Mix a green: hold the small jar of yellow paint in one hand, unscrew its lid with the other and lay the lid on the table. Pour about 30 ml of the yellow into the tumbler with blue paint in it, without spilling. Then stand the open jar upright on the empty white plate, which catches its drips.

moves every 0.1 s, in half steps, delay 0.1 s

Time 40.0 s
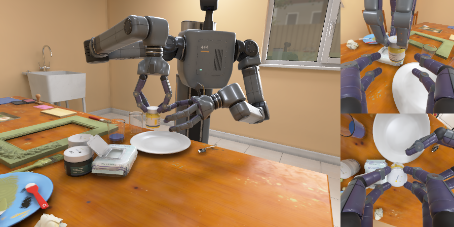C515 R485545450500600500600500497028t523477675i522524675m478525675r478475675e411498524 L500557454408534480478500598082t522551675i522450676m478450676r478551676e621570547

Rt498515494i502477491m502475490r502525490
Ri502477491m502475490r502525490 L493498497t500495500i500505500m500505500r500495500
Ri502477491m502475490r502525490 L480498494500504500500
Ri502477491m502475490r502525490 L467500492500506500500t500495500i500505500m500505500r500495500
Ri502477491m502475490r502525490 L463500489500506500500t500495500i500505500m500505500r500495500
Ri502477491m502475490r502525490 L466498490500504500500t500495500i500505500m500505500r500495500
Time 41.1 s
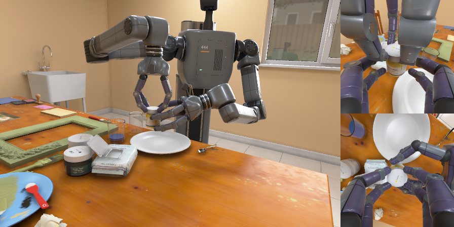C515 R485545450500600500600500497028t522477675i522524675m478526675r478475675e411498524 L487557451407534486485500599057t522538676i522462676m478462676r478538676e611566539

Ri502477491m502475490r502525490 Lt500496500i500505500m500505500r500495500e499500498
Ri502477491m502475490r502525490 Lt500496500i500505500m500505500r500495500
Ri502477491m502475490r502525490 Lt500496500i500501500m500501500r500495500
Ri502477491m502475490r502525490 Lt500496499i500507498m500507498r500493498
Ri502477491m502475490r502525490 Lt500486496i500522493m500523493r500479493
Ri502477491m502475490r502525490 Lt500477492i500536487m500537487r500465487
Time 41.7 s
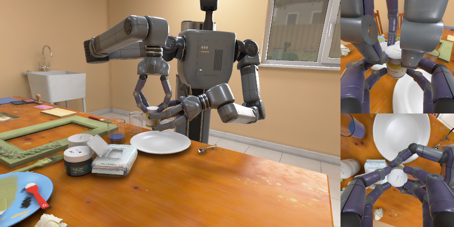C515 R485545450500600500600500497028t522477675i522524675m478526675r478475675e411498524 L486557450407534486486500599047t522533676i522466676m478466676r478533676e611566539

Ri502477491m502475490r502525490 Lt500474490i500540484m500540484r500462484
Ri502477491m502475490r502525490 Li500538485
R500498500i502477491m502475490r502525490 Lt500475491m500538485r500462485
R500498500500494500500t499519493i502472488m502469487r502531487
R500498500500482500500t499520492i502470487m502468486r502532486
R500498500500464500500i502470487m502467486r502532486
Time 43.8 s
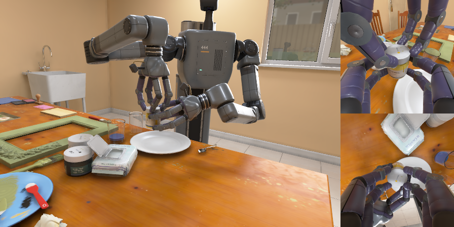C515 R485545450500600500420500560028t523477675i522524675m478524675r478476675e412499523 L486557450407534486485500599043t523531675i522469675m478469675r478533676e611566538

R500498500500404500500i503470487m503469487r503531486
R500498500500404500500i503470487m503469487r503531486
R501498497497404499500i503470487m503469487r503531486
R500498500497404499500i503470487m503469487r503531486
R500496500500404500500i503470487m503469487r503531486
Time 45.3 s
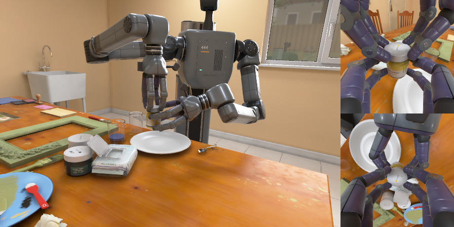C515 R485543450500600500538500408028t523477675i522524675m478525675r478476675e412499524 L486557451407534486485500599042t523531675i522469675m478469675r478532676e611566538

R500496500500486500500i503470487m503469487r503531486
R501496502i503470487m503469487r503531486
Ri503470487m503469487r503531486 Li501535486m501536486r501461483
Ri503470487m503469487r503531486 Li501535487m501536486r501461483
Ri503470487m503469487r503531486 Li501535487m501536486r501461483
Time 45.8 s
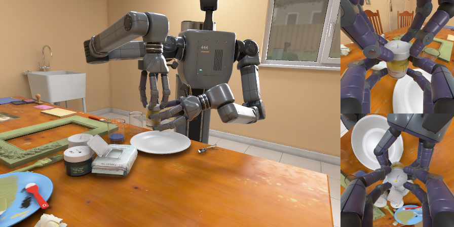C515 R485542450500600500547500412028t523477675i522524675m478525675r478476675e412498524 L486557450407534486485500599042t523531675i522469675m478469675r478532675e611566538

Ri504470487m503469487r503531486 Li501535487m501536486r501461483
Ri504470487m504469487r504531486 Li501535487m501536486r501461483
R500502500i504470487m504469487r504531486 Li501535487m501536486r501461483
Ri504470487m504469487r504531486 Li501535487m501536486r501461483
Ri504470487m504469487r504531486 Li501535487m501536486r501461483
Ri504470487m504469487r504531486 Li501535487m501536486r501461483
Ri504470487m504469487r504531486 Li501535487m501536486r501461483
R501498502t497519492i504471488m504470487r504530487 Li502535487m502536486r501461483
R500482500t497517493i504474489m504473489r504527488 Li502535487m502536486r502461483
R501462497t497516494i504475490m504474490r504526489 Li502535487m502536486r502460483
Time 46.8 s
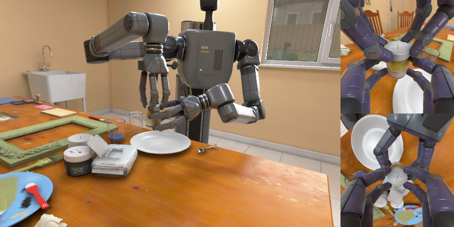C515 R485542451500600500547500412028t523477675i522524675m478525675r478476675e412499523 L486557450407534486485500599042t523531675i522469675m478469675r478532675e611566538

R507460473t498516494i504477491m504476491r504524490 Li502535487m502536486r502460483
R515468444t498515495i504477492m504477491r504523491e541548433 Li502535487m502536486r502460483
R521484422500508500500i504478492m504477492r504523491e549538426 Li502535487m502536486r502461483
R523498411501518502500i504479492m504478491r504522491e555526425 Li502535487m502536486r502460483
R525508406499528503500i504479492m504478492r504522491e552510431 Li502535487m502536486r502460483
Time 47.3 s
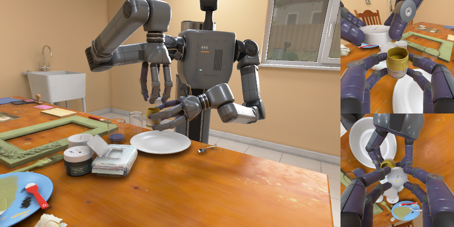C515 R488534437501600501543500410029t523476676i522524675m478525675r478476675e423508507 L486557450407534486485500599042t523531675i522469675m478469675r478532676e611566539

R525514403498540501500t498515495i504479493m504478492r504522492e547490439 Li502535487m502536486r502460483
R522532409498554501500i504479493m504478492r504522492e537478452 Li502535487m502536486r502460483
R518558421497566502500i504479493m504479492r504521492e529484466 Li502535487m502536486r502460482
R513580441496574500500i504479492m504479492r504521492e518508484 Li502535487m502536486r502460482
R509596464496576500500i504479492m504479492r504521492 Li502535487m502536486r502460482
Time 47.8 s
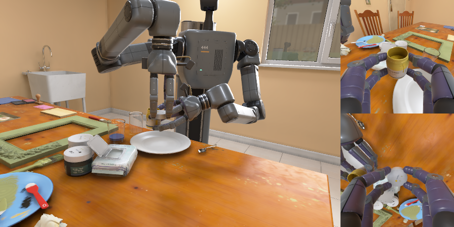C515 R494544413500600501495501400029t523476676i522524675m478525675r478476675e433506494 L486557450407534486485500599042t523531675i522469675m478469675r478532675e611566539

R505604481497574499500i504479492m504479492r504521492 Li502535487m502536486r502461483
R502604487497574499500i504479492m504479492r504521492 Li502535487m502536486r502461483
R501600490497576499500i504479492m504479492r504521492 Li502535487m502536486r502461483
R502592492497574499500i504479492m504479492r504521492 Li502535487m502536486r502461483
R501582495497564499500i504479492m504479492r504521492 Li502535487m502536486r502461483
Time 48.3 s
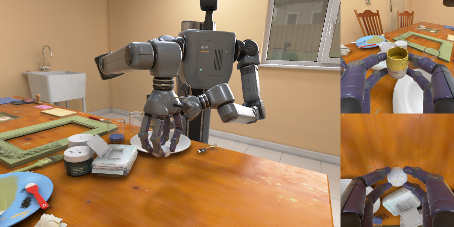C515 R495571408500600501430500428029t522476676i522524675m478525675r478476675e436515495 L486557450407534486485500599042t523531675i522469675m478469675r478532675e611566539

R501572497498548501500i505479492m504479492r504521492 Li502535487m502536486r502461483
R499558498498530501500i505479492m505479492r504521492 Li502535487m502536486r502461483
R500548500i505479492m505479492r505521492 Li502535487m502536486r502461482
R501536502i505479492m505479492r505521492 Li502535487m502536486r502461482
R501524502i505479492m505479492r505521492 Li502535487m502536486r502461483
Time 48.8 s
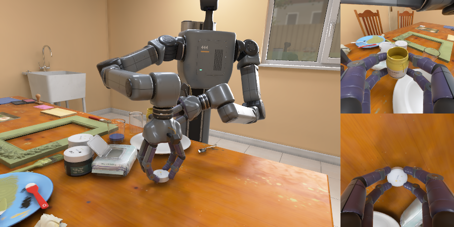C515 R495589407500600500411500454029t522476676i522524675m478525675r478476675e437519496 L486557450407534486485500599042t523531675i522469675m478469675r478532675e611566539

R500514500i505479492m505479492r505521492 Li502535487m502536486r502461483
Ri505479492m505479492r505521492 Li502535487m502536486r502461483
R500502500i505479492m505479492r505520492 Li502535487m502536486r502461483
Ri505479492m505479492r505520492 Li502535487m502536486r502461483
R500500500i505479492m505479492r505520492 Li502535487m502536486r502461483
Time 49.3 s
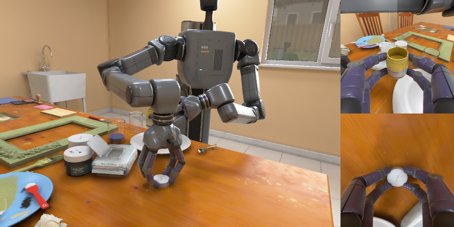C515 R495591407500600500412500453029t522476676i522524675m478525675r478476675e437520496 L486557451407534486485500599042t523531675i522469675m478469675r478532675e611566539

Ri505479492m505479492r505520493 Li502535487m502536486r502461483
Ri505479492m505479492r505520493 Li502535487m502536486r502461483
Ri505479492m505479492r505520493 Li502535487m502536486r502461483
Ri505479492m505479492r505520493 Li502535487m502536486r502461483
Ri505479492m505479492r505520493 Li502535487m502536486r502461483
Rt498515494i505479492m505479492r505520493 Li502535487m502536486r502461483
Ri505479492m505479492r505520493 Li502535487m502536486r502461483
Ri505479492m505479492r505520493 Li502535487m502536486r502461483
Rt499510497i503486496m503486496r503513496 L498500501i502535487m502536486r502461483
Rt500502499i501497499m501497499r501503499 L490500506498504497500i502535487m502536486r502461483
Rt500499500i500501500m500501500r500499500 L479500512495508496500i503535487m503536486r502461483
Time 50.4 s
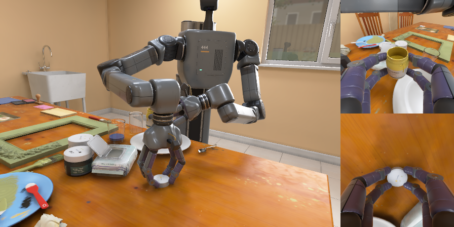C515 R495591407500600500412500453030t523476676i522525676m478525675r478476675e437520496 L486557451407534487486500599042t523531675i522469675m478469675r478532675e611566538

R500500500t500498500i500502500m500502500r500498500 L474500516492510495500i503535487m503536486r502461483
R500494500t500497500i500503500m500503500r500497500 L470502520494512494500i503535487m503536486r502461482
R500476500t499494500i500505500m500505500r500495500 L462500523493516492500i503535487m503536486r502461482
R500456500t499487500i500511500m500512500r500488501 L457500526490518492500i503535487m503536486r503461482
R496434500499502498500t499490500i500509500m500509500r500490501 L454500528489518490500i503535487m503536486r503461483
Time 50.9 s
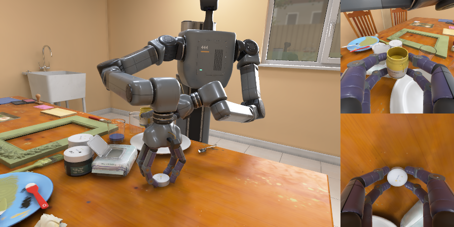C515 R495587407500600500412500453041t522470676i522530676m478530676r478471675e436518496 L477557456408539496499507600042t523531675i522469675m478468675r478532675e606562533

R487422501496506500500t500495500m500505500r500494501 L452500529489518490500i503535487m503537486r503461483
R462420502488514500500 L451500532489520490500i503535487m503537486r503461483e466480478
R440426501481520500500 L451502532489520490500i503535487m503537486r503461483
R421436501476526498500 L452500529487518489500i503535487m503537486r503461483
R414448501474528499500 L452500529487518489500i503535487m503537486r503461483
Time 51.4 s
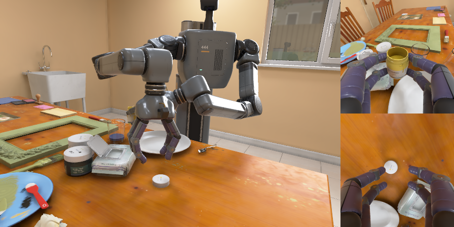C515 R485567407499599488407495465056t522462676i522538676m478538676r478462676e425509505 L464558465413548508518517597042t523531675i522469675m478468675r478532675e597556526

R411452500472530500500 L457500526487516489500i500538484m500539484r500461484e478466467
R411450500471530499500 L462500525487514489500e487462463
R412450502471530499500 L469500521484514489500e488462465
R412450502469530500500 L472498519481512488500e491462466
R411452500471530501500 L479498515481508488500e498462469
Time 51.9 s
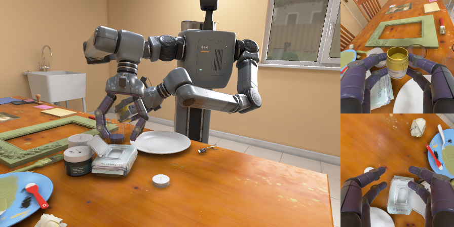C515 R460553406492592462401490496056t522462676i522538676m478538676r478462676e411494525 L453559472420559512534528590042t523531675i522469675m478468675r478532675e593546517

R413452499472530500500 L486498511482506490500e497468476
R415452498471530499500 L491498508483504491500
R417454501471530499500 L494498506483502491500
R421458501474526499500 L498496504484500493500
R430462500477524500500 L499498503486500492500
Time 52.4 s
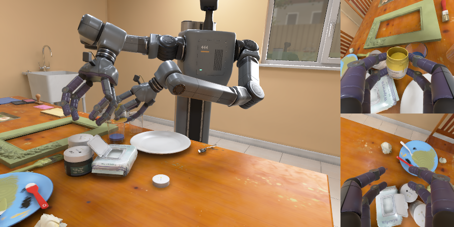C515 R435539405479579442404494527056t522462676i522538676m478538676r478462676e407480542 L449559474426567505541539582042t523531675i522469675m478468675r478532675e593540512

R439466500479522501500 L500500500487500494500
R448470499482518501500 L500498500490500495500
R457476498487516501500 L503500501491500496500
R467482499489512502500 L501498502492500498500
R484490500494506501500 L502498499496500498500
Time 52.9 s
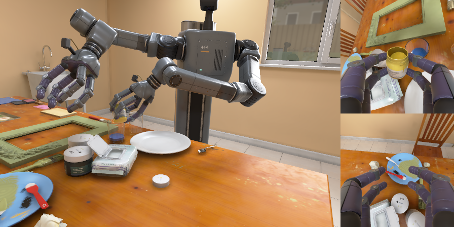C515 R420531405467568435410499544056t522462676i522538676m478538676r478462676e407475548 L449560474430571497543546578042t523531675i522469675m478469675r478532675e594537510

hold
hold
hold
R500498500
hold
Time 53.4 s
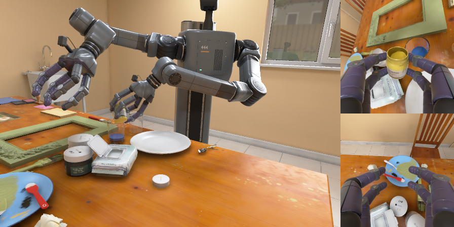C515 R419530405466567434411500546056t522462676i522538676m478538676r478462676e407475548 L450559474430571497543546577042t523531675i522469675m478469675r478532675e593537510

L501498502
hold
hold
hold
hold
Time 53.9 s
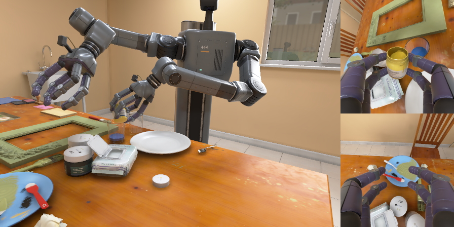C515 R418530405466567434411500546056t522462676i522538676m478538676r478462676e407475548 L450559474430571497543546577042t523531675i522469675m478469675r478532675e593537510

hold
hold
hold
hold
hold
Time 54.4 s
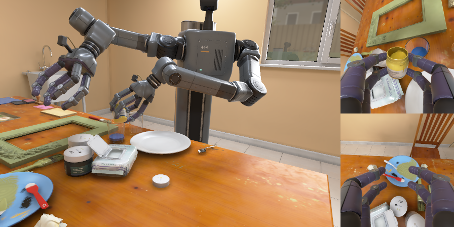C515 R418530405466567434411500546056t522462676i522538676m478538676r478462676e407475548 L450559474430571497543546577042t523531675i522469675m478469675r478532675e593537510

hold
hold
hold
hold
hold
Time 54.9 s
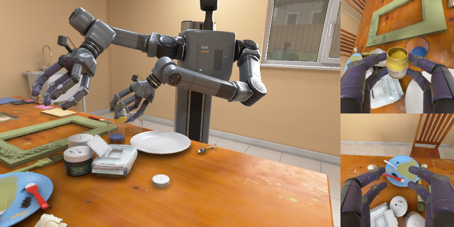C515 R418530405466567434411500546056t522462676i522538676m478538676r478462676e407475548 L450559474430571497543546577042t523531675i522469675m478469675r478532675e593537510

hold
hold
hold
hold
hold
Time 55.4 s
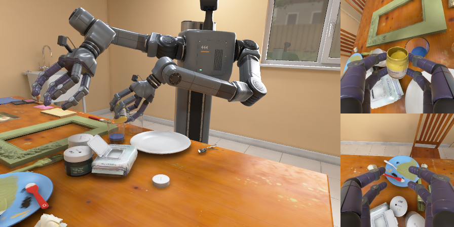C515 R418530405466567434411500546056t522462676i522538676m478538676r478462676e407475548 L450559474430571497543546577042t523531675i522469675m478469675r478532675e593537510

hold
hold
hold
hold
hold
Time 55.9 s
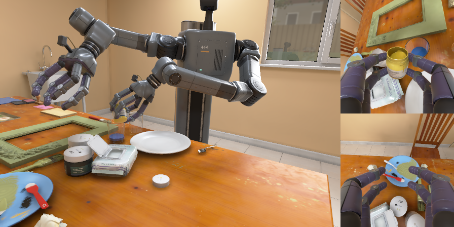C515 R418530405466567434411500546056t522462676i522538676m478538676r478462676e407475548 L450559474430571497543546577042t523531675i522469675m478469675r478532675e593537510

hold
L496502509491500496500
L493506519481502493500
L489508525478502490500
L488508523474500488500e493484492
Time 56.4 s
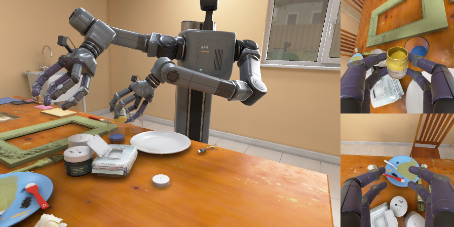C515 R418530405466567434411500546056t522462676i522538676m478538676r478462676e407475548 L448560476433573491546551573042t523531675i522469675m478469675r478532675e593535508

L493506519471500487500
L496504509471500487500
L499498505473500486500
L499494505474500488500
L499492505477500488500
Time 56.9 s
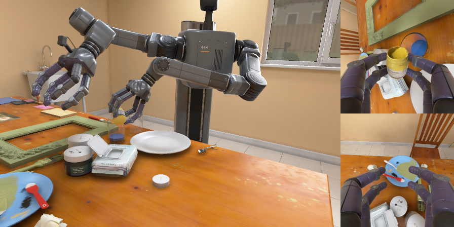C515 R418530405466567434411500546056t522462676i522538676m478538676r478462676e407475548 L447562479442576471553563557042t523531675i522469675m478469675r478532675e590527505

L500492504479500489500
L499494503483500491500e486486497
L499496503487500494500
L499496503491500496500
L501498502
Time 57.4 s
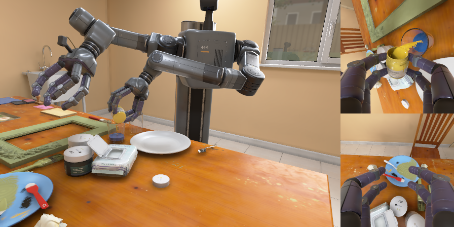C515 R418530405466567434411500546056t522462676i522538676m478538676r478462676e407475548 L447560479447574458558567546042t523531675i522469675m478469675r478532675e587523504

hold
hold
hold
hold
hold
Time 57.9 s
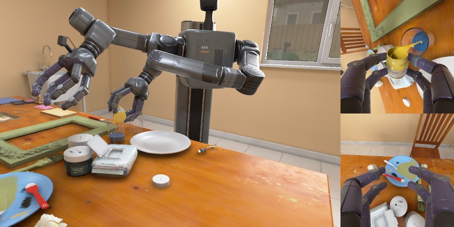C515 R418530405466567434411500546056t522462676i522538676m478538676r478462676e407475548 L447560479448574457558568545042t523531675i522469675m478469675r478532675e587523504

hold
hold
hold
hold
hold
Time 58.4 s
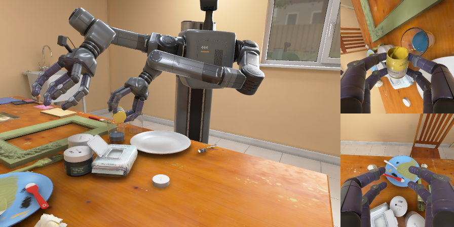C515 R418530405466567434411500546056t522462676i522538676m478538676r478462676e407475548 L447560479448574457558568546042t523531675i522469675m478469675r478532675e587523504

hold
hold
hold
hold
hold
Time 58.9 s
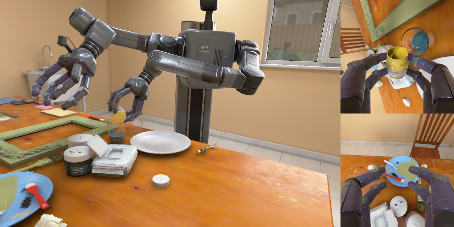C515 R418530405466567434411500546056t522462676i522538676m478538676r478462676e407475548 L447560480448574457558568546042t523531675i522469675m478469675r478532675e587523504

hold
hold
hold
hold
hold
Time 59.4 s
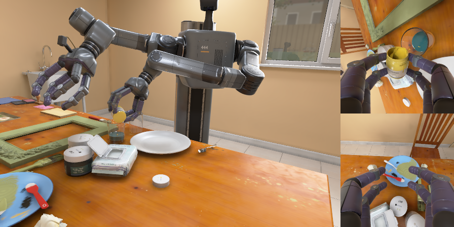C515 R418530405466567434411500546056t522462676i522538676m478538676r478462676e407475548 L447560480448574457558568546042t523531675i522469675m478469675r478532675e587523504

hold
L500498500503500501500
L502502499512500504500
L503504498522500510500
L504504495527500514500
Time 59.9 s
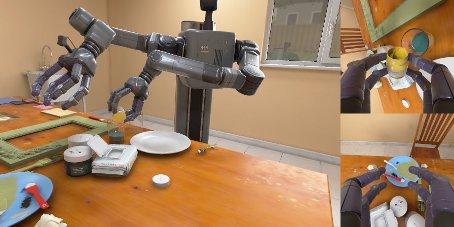C515 R418530405466567434411500546056t522462676i522538676m478538676r478462676e407475548 L447561480446575462557566550042t523531675i522469675m478469675r478532675e589525504

L505504492531500516500
L505502492533500515500e517538516
L504498488533500515500
L507494484530500515500
L513490478524500513500
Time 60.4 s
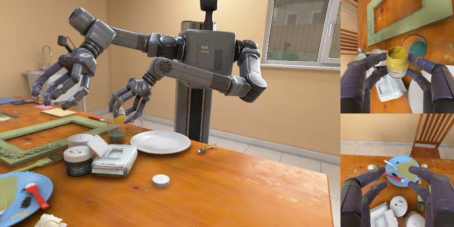C515 R418530405466567434411500546056t522462676i522538676m478538676r478462676e407475548 L448561478436575485548555569042t523531675i522469675m478469675r478532675e593534508

L513490478522500513500
L509492480520500509500
L504494491510500505500
hold
hold
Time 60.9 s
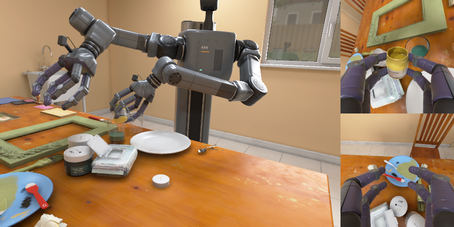C515 R418530405466567434411500546056t522462676i522538676m478538676r478462676e407475548 L450559474430571496544547577042t523531675i522469675m478469675r478532675e594537509

hold
L502500499
hold
hold
L505498501507500503500
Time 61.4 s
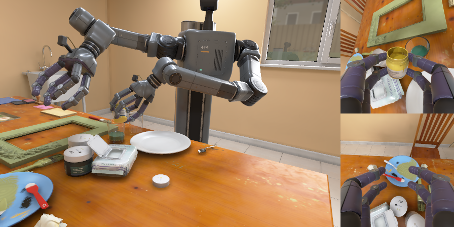C515 R418530405466567434411500546056t522462676i522538676m478538676r478462676e407475548 L450559474430571496544547577042t523531675i522469675m478469675r478532675e594537509

L511496503513500506500
L517494501520500509500
L523494500526500512500
L526496501530500515500e513536525
L530494503531496516500e516542530
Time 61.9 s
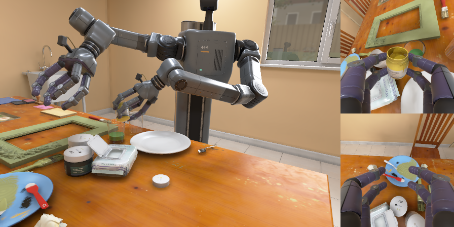C515 R418530405466567434411500546056t522462676i522538676m478538676r478462676e407475548 L454558474424565508540536584042t523531675i522469675m478468675r478532675e597543513

L536498506526488517500
L543502509521480515500
L546506510517474513500
L547508512513472513500
L547508512510470513500
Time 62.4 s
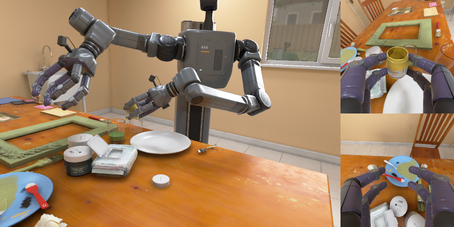C515 R418530405466567434411500545056t522462676i522538676m478538676r478462676e407475548 L464558476414551506520522596042t523531675i522469675m478468675r478532675e611555524

L547508512512468512500
L547508512512468512500e552536560
L547508512510470513500e548534564
L548510513510470513500e547530565
L548516513511468510500
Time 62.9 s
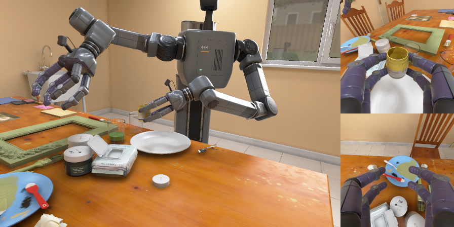C515 R418530405466567434411500546056t522462676i522538676m478538676r478462676e407475548 L477560479410541484488512599042t523531675i522469675m478468675r478532675e626565541

L547532512511472510500
L545550513508476509500
L538560509506482506500
L529560506505488504500
L521556504502494503500
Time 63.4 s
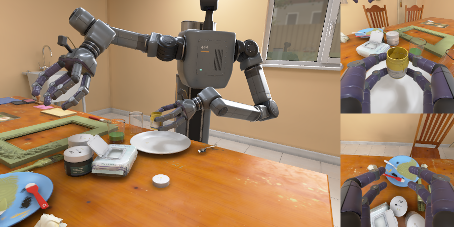C515 R418530405466567434411500546056t522462676i522538676m478538676r478462676e407475548 L489571481413536467465502594042t523531675i522469675m478468675r478532675e636570558

L515550502500496500500e513502525
L511540503e506502517
L508528502e508500509
L504516502e505500504
L502506499
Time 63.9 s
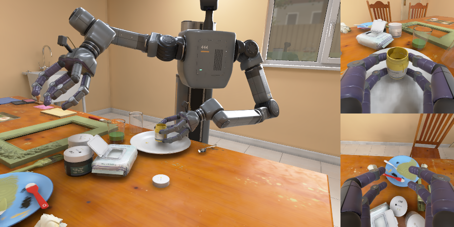C515 R418530405466567434411500546056t522462676i522538676m478538676r478462676e407475548 L493583482414536465463502593042t523531675i522469675m478468675r478532675e639570562

L500502500
hold
hold
hold
hold
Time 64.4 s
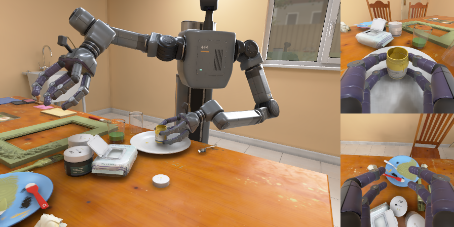C515 R418530405466567434411500546056t522462676i522538676m478538676r478462676e407475548 L493583482414536465463502593042t523531675i522469675m478468675r478532675e639570562

hold
hold
hold
hold
hold
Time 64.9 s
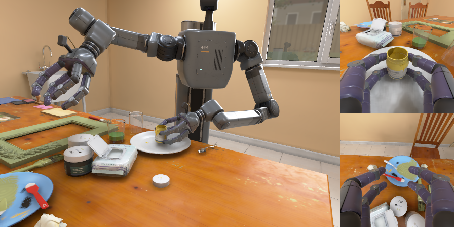C515 R418530405466567434411500546056t522462676i522538676m478538676r478462676e407475548 L493583482414536465463502593042t523531675i522469675m478468675r478532675e639570562

hold
hold
hold
hold
hold
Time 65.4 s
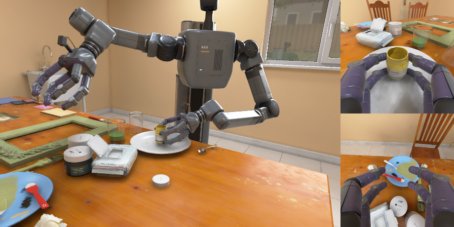C515 R418530405466567434411500546056t522462676i522538676m478538676r478462676e407475548 L493583482414536465463502593042t523531675i522469675m478468675r478532675e639570562

hold
hold
hold
hold
hold
